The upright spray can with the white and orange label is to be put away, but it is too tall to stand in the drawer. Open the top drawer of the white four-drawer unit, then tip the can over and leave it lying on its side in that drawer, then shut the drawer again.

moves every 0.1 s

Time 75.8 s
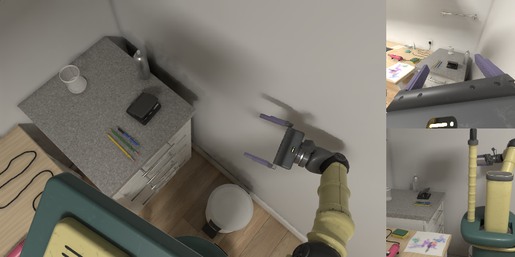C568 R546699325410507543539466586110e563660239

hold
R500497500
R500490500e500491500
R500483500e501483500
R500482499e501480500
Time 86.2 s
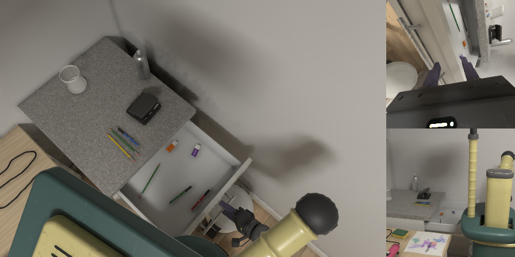C568 R531792286436550558471414542051e576684268

R489456529496506511500
R486458532496506512506
R483461535495507513500
R481466537494508513506
R478471539494508513500
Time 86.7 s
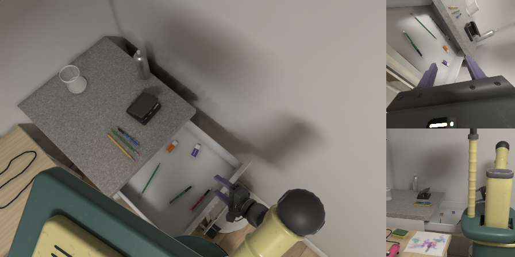C568 R522767305433540563499415553068e560666267

R475475541493508514507
R473479542493509514500
R472483543492510513506
R472486543492510513500
R472488543492510513507
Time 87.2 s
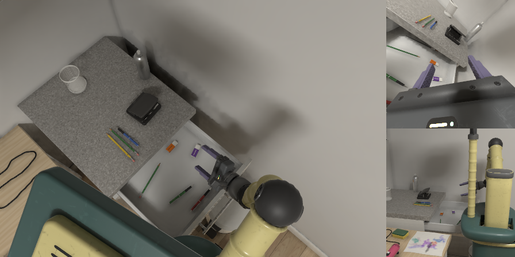C568 R508756328434532568529427562081e547661272

R472488543491511512500
R472489543491511511506
R471490543491512511500
R472491544490512511506
R472492544490512510500
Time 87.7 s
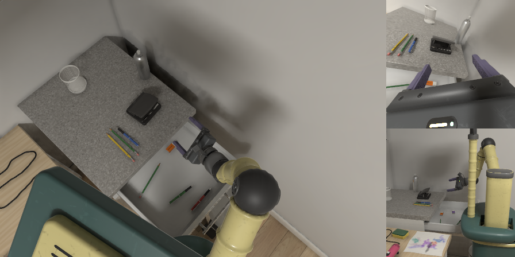C568 R492750352442531576556448564100e535661278

R473494544491512510506
R472496544491513509500
R472498545490513509503
R472499544490513509500
R473501544491513508500
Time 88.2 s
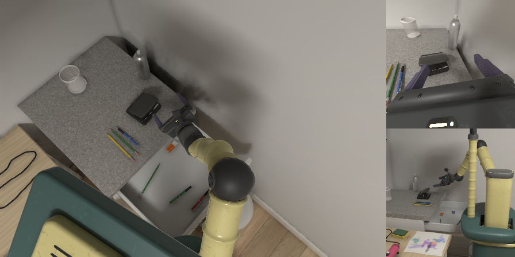C568 R478748374453534581576469557109e522665285

R472502545491514507500e458513516
R473503544491514507500e446513514
R473504542492514507500e437515510
R476504540492513506500e436520507
R477502537493512505500e444523506
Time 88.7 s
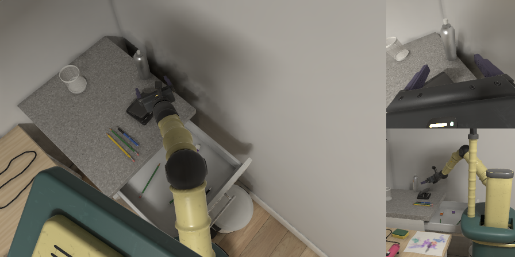C568 R463749398467542585591491540109e495673292

R481501533494511504500e458524506
R487501523496508503500
R493502514498505501500
hold
R500501502500501500500
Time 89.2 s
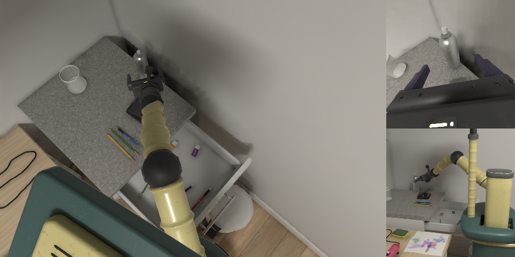C568 R455749411476547585596500527109e483681295

R501500500
hold
R500500501
R499502505
R498506510500500500488
